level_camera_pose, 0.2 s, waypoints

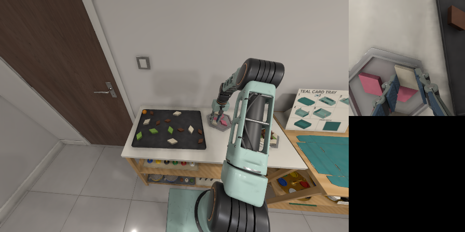R 306 669 579, 1 100 0, -100 1 0, 34. Base. Camera 714, 0 73 68, 100 0 0
R577667395501600500400501500034 B500500500

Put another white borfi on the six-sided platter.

R577669395501600500400501500032
